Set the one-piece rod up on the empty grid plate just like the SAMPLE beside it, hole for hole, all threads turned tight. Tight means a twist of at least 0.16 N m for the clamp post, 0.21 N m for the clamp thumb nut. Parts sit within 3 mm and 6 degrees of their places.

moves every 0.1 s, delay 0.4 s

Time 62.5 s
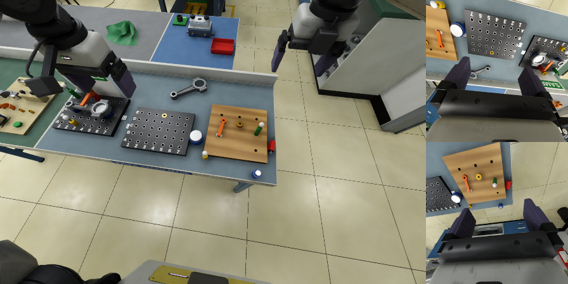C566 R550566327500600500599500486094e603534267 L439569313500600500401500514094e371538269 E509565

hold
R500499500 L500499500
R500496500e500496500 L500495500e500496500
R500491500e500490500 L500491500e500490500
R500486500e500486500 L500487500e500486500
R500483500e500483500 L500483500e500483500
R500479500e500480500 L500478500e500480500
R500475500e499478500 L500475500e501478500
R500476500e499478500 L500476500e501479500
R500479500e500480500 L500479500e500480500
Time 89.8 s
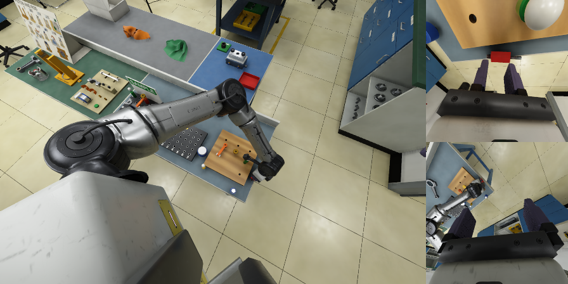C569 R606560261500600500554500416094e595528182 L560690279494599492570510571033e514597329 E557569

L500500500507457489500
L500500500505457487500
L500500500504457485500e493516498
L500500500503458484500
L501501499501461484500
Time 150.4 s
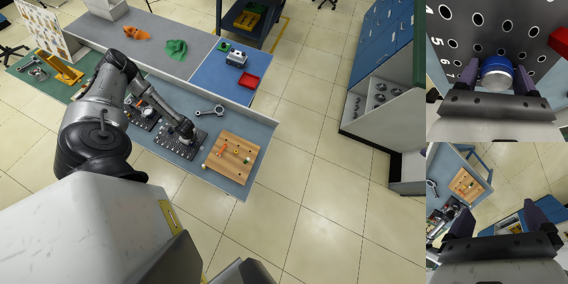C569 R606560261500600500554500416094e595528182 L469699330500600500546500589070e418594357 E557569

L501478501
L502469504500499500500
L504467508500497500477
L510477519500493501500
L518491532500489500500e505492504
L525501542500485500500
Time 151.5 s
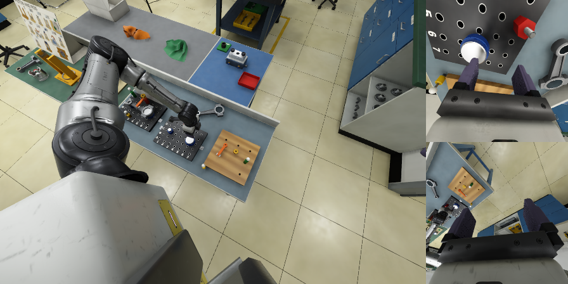C569 R606560261500600500554500416094e595528182 L476684343500600500531500595062e416585359 E557569

L527508547501484499500e532511503
L523508540500486500500
L515510527501490500500
L506512513501495500500
L501509504
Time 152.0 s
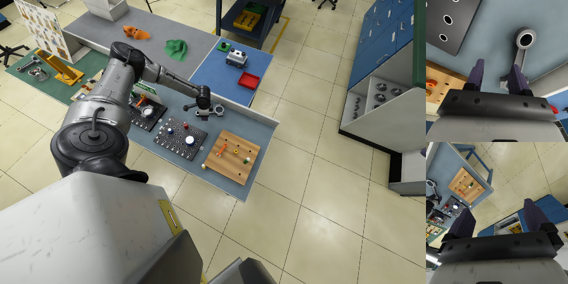C569 R606560261500600500554500416094e595528182 L492689371500600500497500600047e429591361 E557569

hold
L500500500
hold
hold
hold
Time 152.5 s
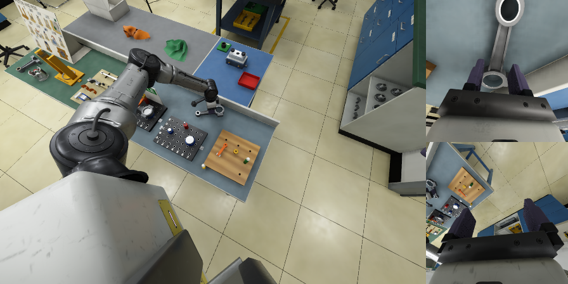C569 R606560261500600500554500416094e595528182 L499694383500600500481500598047e440596360 E557569

L499512500
L498522499
L498523498
L499517499
L500509501
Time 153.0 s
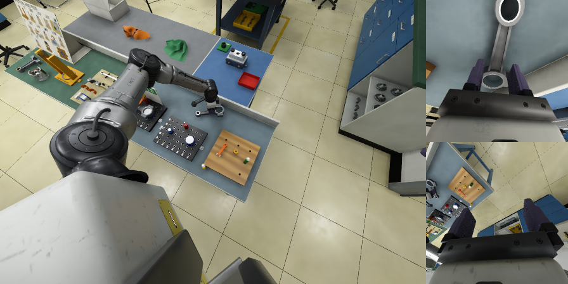C569 R606560261500600500554500416094e595528182 L499694383500600500481500598047e440596360 E557569

hold
hold
L500499500500500500460
L500500500500500500460
L500500500500500500460
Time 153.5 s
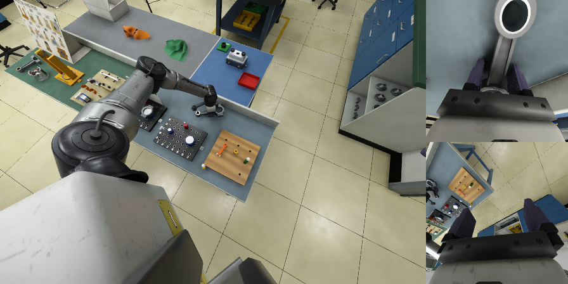C569 R606560261500600500554500416094e595528182 L498703383500600500481500598047e443602358 E557569

L500500500500500500460
L500500500500500500463
L500500500
hold
hold
L499489499500501500500
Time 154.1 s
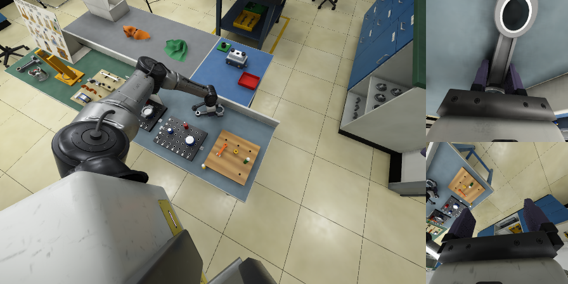C569 R606560261500600500554500416094e595528182 L498703383500600500481500598031e443602358 E557569

L498477498
L494466495500503500500
L487461487500506500500
L476465474500511499500
L467473465500515500500
L463479460499516500500
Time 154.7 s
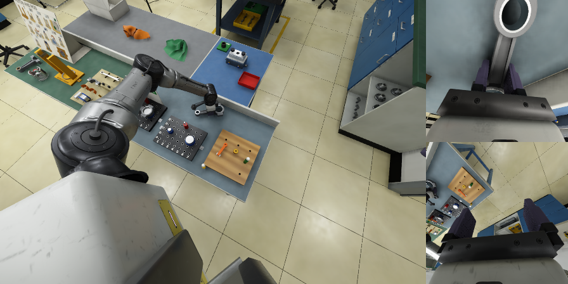C569 R606560261500600500554500416094e595528182 L498699382500600500482500598031e441599360 E557569

L463480458499517500500
L461480457500517500500
L461482458500517500500
L461484457499518500500
L463487459499517500500
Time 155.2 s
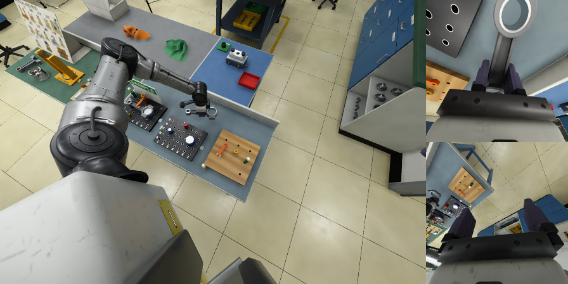C569 R606560261500600500554500416094e595528182 L485683368500600500504500600031e421586360 E557569

L468498465500514500500
L476511474500511500500
L486521483499507500500
L492526490499504500500
L496525496
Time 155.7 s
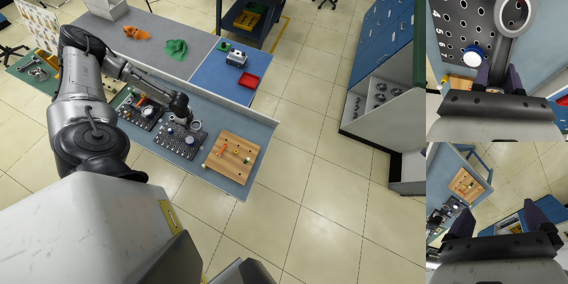C569 R606560261500600500554500416094e595528182 L464674345500600500536500593031e403575355 E557569

L498519499
L500509501
L500502501
hold
hold
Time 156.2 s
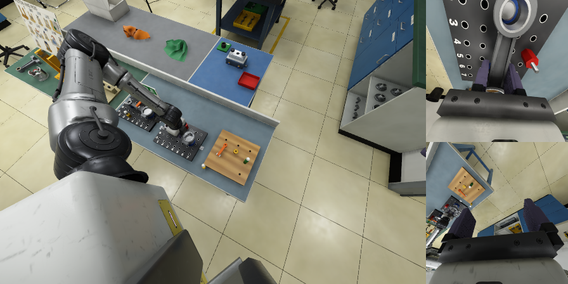C569 R606560261500600500554500416094e595528182 L456686336499600500547500589031e404579355 E557569

L500499500
L501502500500499499500
L501505500e506502502
L500507500
L500507501
L500507500
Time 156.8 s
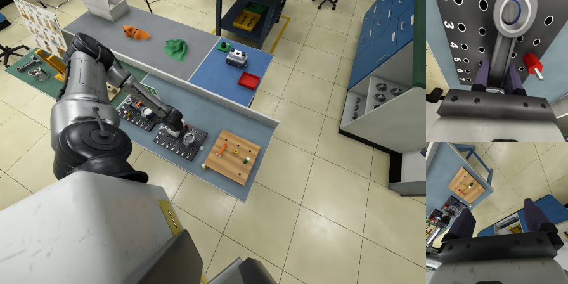C569 R606560261500600500554500416094e595528182 L456689336500600500547500589031e405581355 E557569

hold
hold
hold
hold
L500500500500500500513
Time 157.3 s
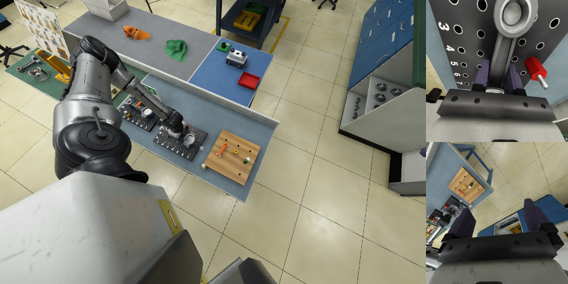C569 R606560261500600500554500416094e595528182 L456693336500600500546500589031e408584356 E557569

hold
hold
hold
hold
hold
L500494501
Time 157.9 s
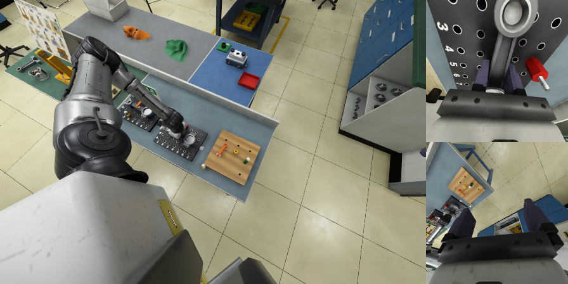C569 R606560261500600500554500416094e595528182 L456693336500600500546500589033e408584356 E557569

L500483500
L503473499500503500486
L508469498500507500500
L521476493500517500500
L537489488500530500500
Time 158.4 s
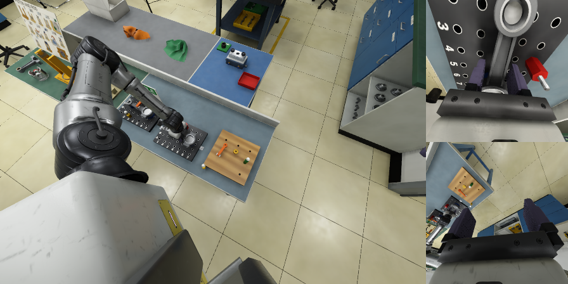C569 R606560261500600500554500416094e595528182 L456692336500600500546500589044e408583356 E557569

L550499484500540500500
L557503482500545500500e549527513
L559505481500548500500
L559505481500549500500
L558505480500548500500
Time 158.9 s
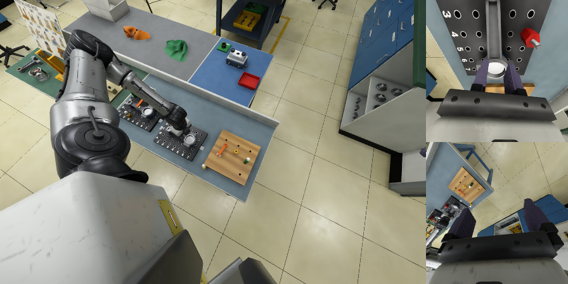C569 R606560261500600500554500416094e595528182 L465680333500600500567500574030e408580356 E557569

L558504481500548500500
L552507483500544500500e560510497
L543511486500536500500
L528516491500524500500
L513520496500512500500
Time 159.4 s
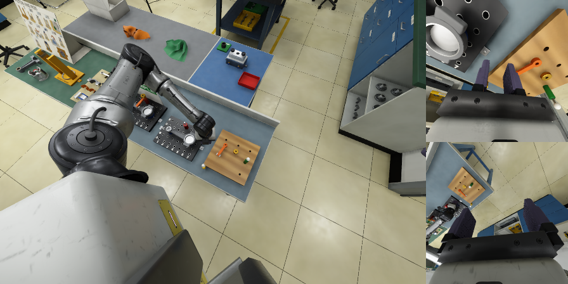C569 R606560261500600500554500416094e595528182 L497682323500600500600500494030e438594361 E557569

L503516499
L500508499
hold
hold
hold
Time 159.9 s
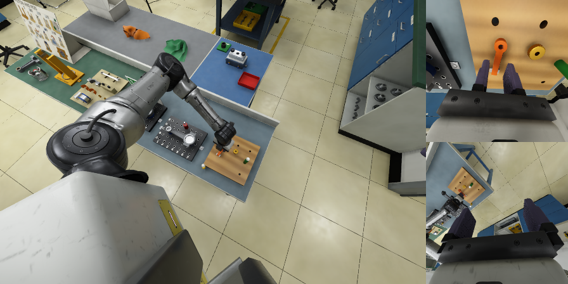C569 R606560261500600500554500416094e595528182 L516690317499600500581500442030e461599358 E557569

L500507501
L500515501
L500516500
L499512500
L500506501
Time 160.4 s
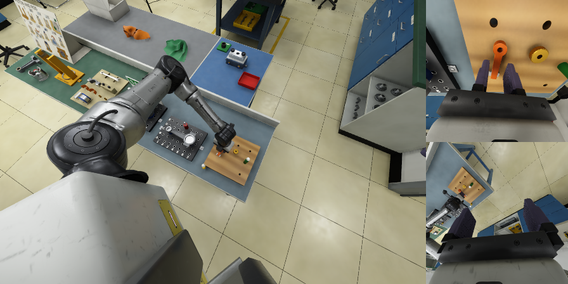C569 R606560261500600500554500416094e595528182 L516692317500600500581500441030e461601358 E557569

L500502500
hold
L500500500500500500470
hold
hold
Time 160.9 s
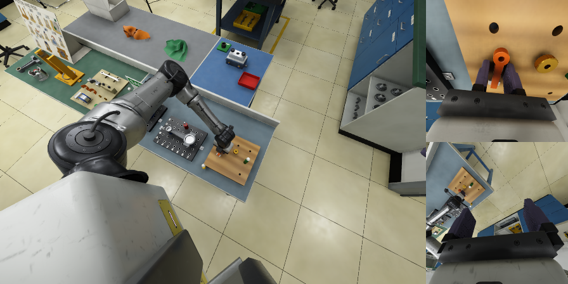C569 R606560261500600500554500416094e595528182 L516698317500600500581500441030e462604356 E557569

hold
hold
hold
hold
hold
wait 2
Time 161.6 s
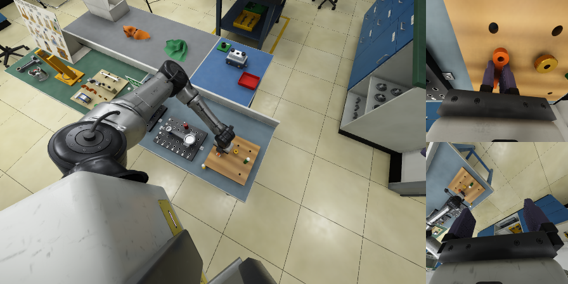C569 R606560261500600500554500416094e595528182 L516698317500600500581500441014e463604356 E557569

L498488501
L493477503
L479474511500499500500
L464478519500497500500
L452483524500496500500
L446487527500496500500
L444488528500497500500
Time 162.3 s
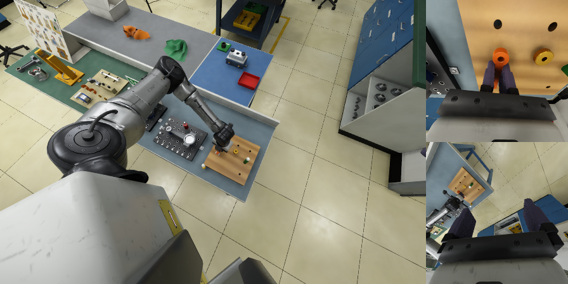C569 R606560261500600500554500416094e595528182 L514692318500600500581500442013e460601358 E557569

L444488528500496500500
L444489529500496500500
L445489528500496500500
L449489525500496501500
L456492522500497501500
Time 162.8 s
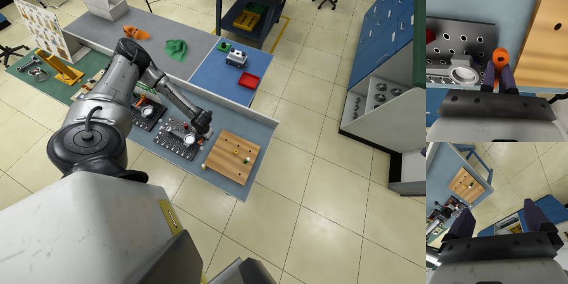C569 R606560261500600500554500416094e595528182 L487683332500600500585500447013e432589362 E557569

L471500515500498500500
L485507508
L495506503
hold
hold
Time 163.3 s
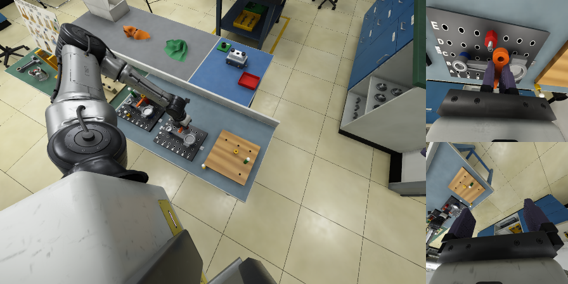C569 R606560261500600500554500416094e595528182 L460678346500600500588500453013e404575355 E557569

hold
L501503499500499500500
L501506498
L500507499
L500508500
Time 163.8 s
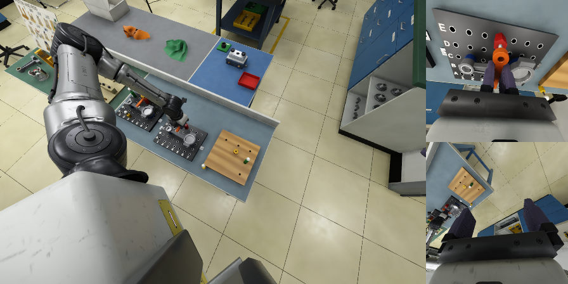C569 R606560261500600500554500416094e595528182 L458680347500600500589500454013e402574354 E557569

L500508500
L501508499
L500508500
L500509500
L500508500
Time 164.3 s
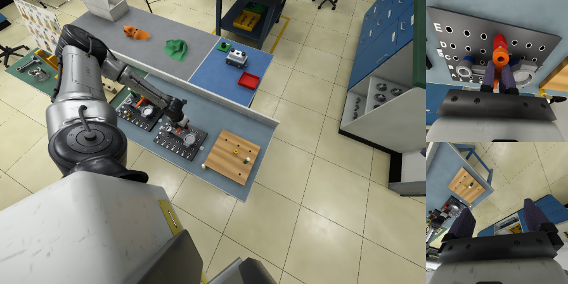C569 R606560261500600500554500416094e595528182 L458683346500600500589500454013e404576355 E557569

L500507500
L500504500
hold
hold
L500502500500500500513
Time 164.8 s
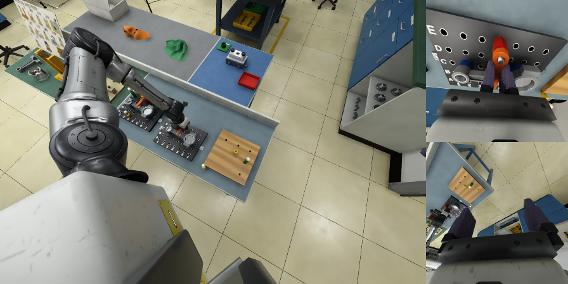C569 R606560261500600500554500416094e595528182 L458688346500600500589500454013e406578356 E557569

hold
hold
hold
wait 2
L500493500
L500482499
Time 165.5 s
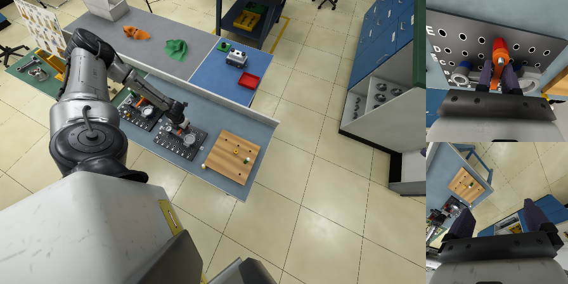C569 R606560261500600500554500416094e595528182 L458689346500600500589500454026e407579356 E557569

L505476498500497500519
L515476494500491500500
L530485488500484500500
L544497481500477500500e535513514
L553505478500472500500e549521516
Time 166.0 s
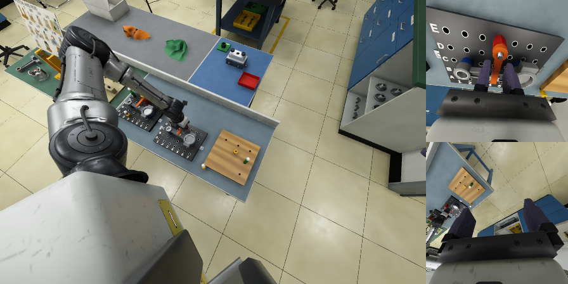C569 R606560262500600500554500416094e595528182 L458683346500600500589500455026e405577355 E557569

L557507477500470500500
L555509476500470500500
L555508475500470500500
L557508476500469500500
L557508476500469500500
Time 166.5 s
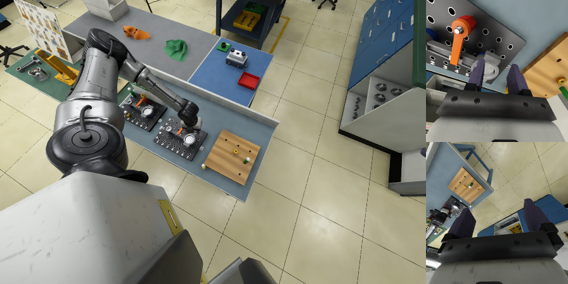C569 R606560262500600500554500416094e595528182 L479680338500600500600500492045e416581360 E557569

L556508476500469500500e554525491
L555508476500469500500e552523488
L553507477500471499500e547522485
L549507478500473499500e542521482
L537508484500479500500e532516484
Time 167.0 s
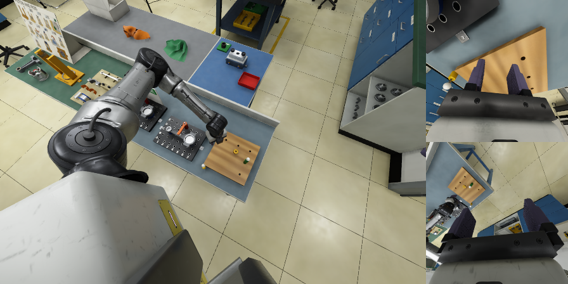C569 R606560261500600500554500416094e595528182 L510684324499600500588500548045e446596361 E557569

L522511491500488500500
L508511497500495499500
hold
L500501501500500500500
hold
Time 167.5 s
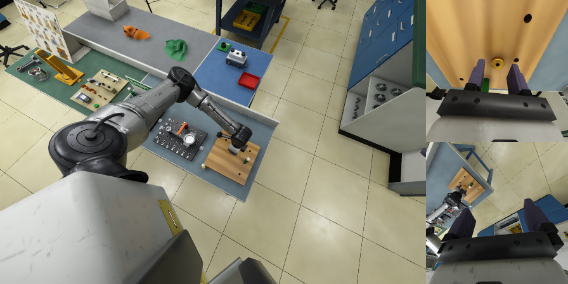C569 R606560261500600500554500416094e595528182 L535689314499600500557500582045e470607353 E557569

hold
L499508501
L499516501
L499517500
L500513499
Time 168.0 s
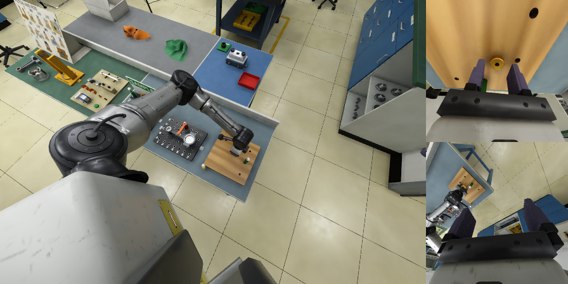C569 R606560261500600500554500416094e595528182 L536691313500600500554500584045e472610351 E557569

hold
hold
L500500501
L500500501500500500460
L500500500500500500460
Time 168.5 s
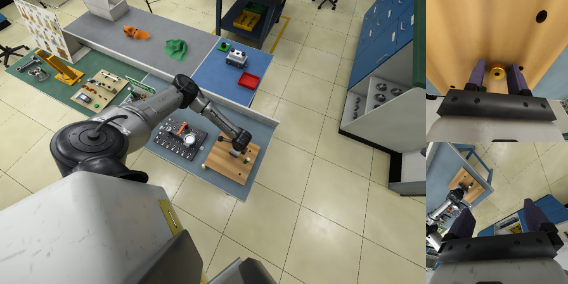C569 R606560261500600500554500416094e595528182 L535698313500600500555500584045e473613349 E557569

L500500500500500500460
hold
L500500500500500500460
L500500500500500500466
hold
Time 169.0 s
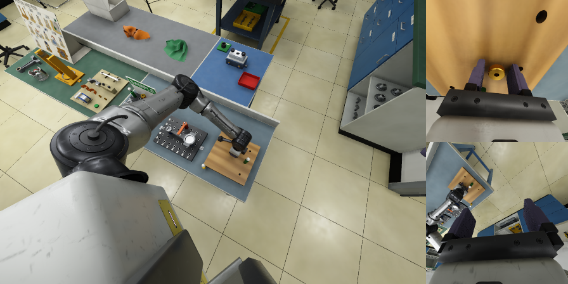C569 R606560261500600500554500416094e595528182 L536698314500600500555500584045e473613349 E557569

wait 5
L498492501500497500500
L494485503500492500500
L483485510500479500500
L472489516500466500500
L464492519500458500500e460494512
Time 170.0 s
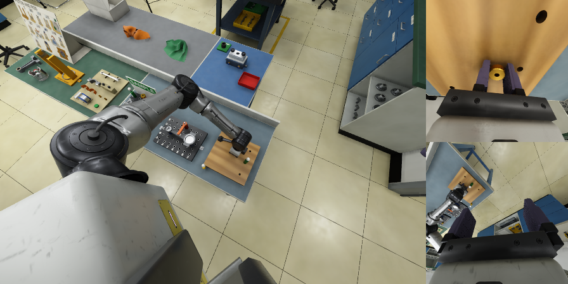C569 R606560261500600500554500416094e595528182 L536698314500600500555500584028e473613349 E557569

L462492520500454500500e458492511
L463492520500453500500e457492508
L463491521500453500500e457490506
L462491521500453500500e458487505
L462492521500453500500
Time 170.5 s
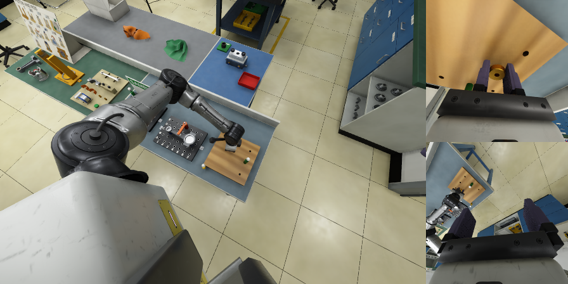C569 R606560261500600500554500416094e595528182 L524691320500600500511500599028e459610354 E557569

L463492520500454500500
L463492520500454500500
L462491521500453500500
L462491520500453500500
L463491520499453500500
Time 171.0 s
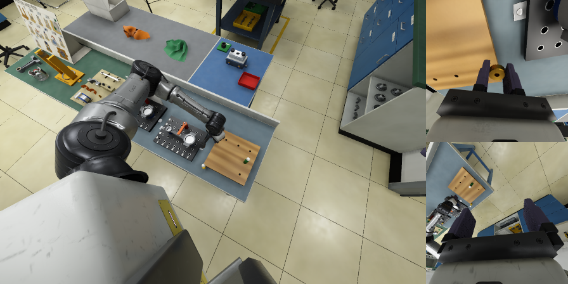C569 R606560261500600500554500416094e595528182 L504686331500600500429500571028e436604357 E557569

L463492520499453500500
L462492521500453500500
L463491520501454500500
L465492519500456500500
L470494517500462500500
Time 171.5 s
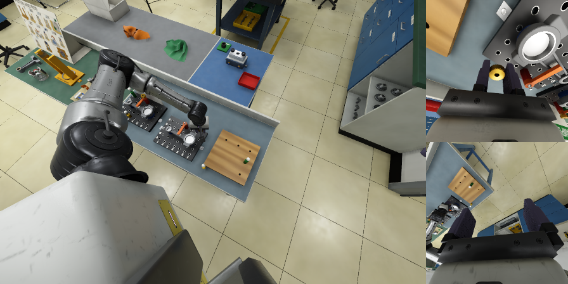C569 R606560261500600500554500416094e595528182 L483682342500600500400500491028e415592357 E557569

L480501512500474500500
L490507506500486500500
L496507501
hold
hold
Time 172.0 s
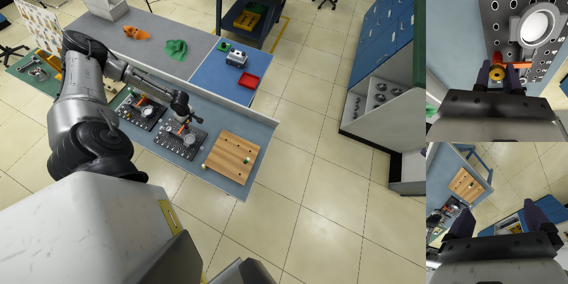C569 R606560261500600500554500416094e595528182 L464678352500600500439500421028e403578354 E557569

L501500500500500500500
hold
L501502499
L501504499500500499500
L500505499
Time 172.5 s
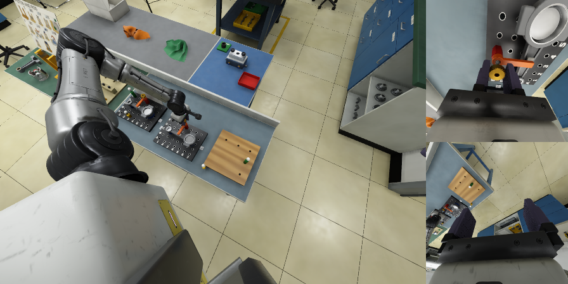C569 R606560261500600500554500416094e595528182 L461680354500600500450500414028e402577354 E557569

L500506500
L499506500
L500506500
L500504500
hold
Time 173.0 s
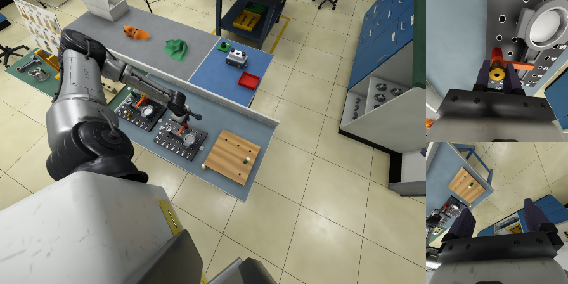C569 R606560261500600500554500416094e595528182 L462681353501600500450500414028e402578354 E557569

hold
L500502500500524500500
L500502500500548500500
L500502500500557500500
L501502500500558500500
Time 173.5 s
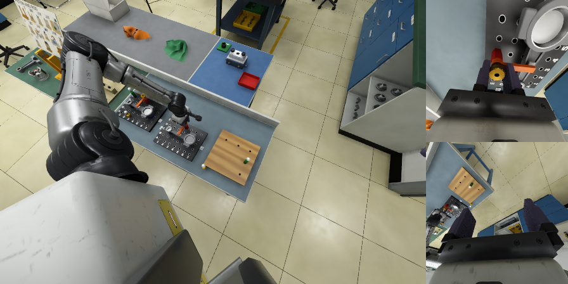C569 R606560261500600500554500416094e595528182 L462683353501600500450500413028e403579354 E557569

L501502501500559500500
L501502501500559500500
L501502501500559500500
L501502501500558500500
L501502501500558500500
